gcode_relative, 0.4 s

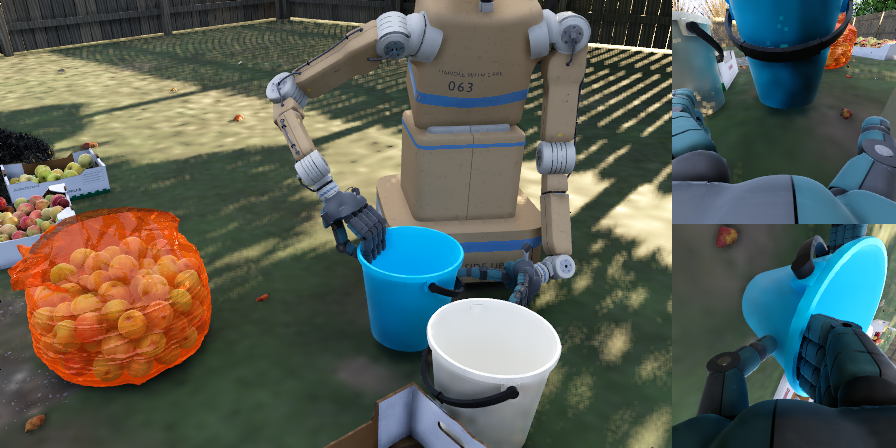R 440 -339 253, 33 53 -78, 42 66 62, 9, tips 0 -23 179, 43 12 183, 14 12 183, -14 12 183, -43 12 183. L 433 -14 99, 34 -94 -7, -94 -34 -2, 156, tips 0 123 161, 43 -122 166, 14 -122 166, -14 -122 166, -43 -122 166. Camera 1756 -476 984, -90 3 -44, 5 100 -2

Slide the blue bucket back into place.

T1 G91 G1 X-16.0 Y-11.3 Z-1.1 A-0.1 B0.2 C-16.4 S0.0
